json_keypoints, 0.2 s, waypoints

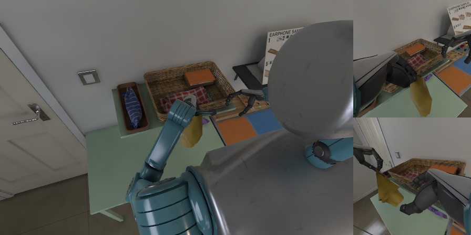R 367 -200 469, -27 73 -62, 93 37 3, 64, tips 15 8 124, 21 87 126, 4 87 125. L 362 -3 515, -4 -47 -88, -99 17 -4, 0, tips 13 -45 121, 20 -56 124, 4 -55 123. Base. Camera -12 260 1095, 53 -24 -81, -33 -94 6
{"right": {"points": [399.9, -288.0, 543.2, 328.1, -215.5, 467.3, 406.0, -184.2, 470.1], "thumb": [15.3, 8.0, 124.1], "index": [21.3, 86.9, 125.6], "middle": [3.9, 87.0, 125.4]}, "left": {"points": [366.8, 53.1, 621.1, 352.0, -1.1, 514.6, 371.7, -4.5, 515.4], "thumb": [13.3, -44.9, 121.2], "index": [19.6, -55.7, 124.0], "middle": [4.3, -54.8, 123.4]}, "base": [0.0, 0.0, 0.000]}

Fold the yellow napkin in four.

{"right": {"points": [399.8, -285.1, 536.9, 326.1, -207.4, 468.4, 404.2, -176.7, 470.7], "thumb": [15.2, 7.4, 124.1], "index": [21.4, 86.3, 125.6], "middle": [3.9, 86.4, 125.4]}, "left": {"points": [369.0, 53.6, 630.1, 348.3, 0.2, 524.1, 367.6, -5.1, 524.9], "thumb": [18.6, -66.9, 110.1], "index": [19.7, -37.9, 115.9], "middle": [4.3, -48.9, 120.7]}, "base": [-0.1, 0.0, 0.000]}
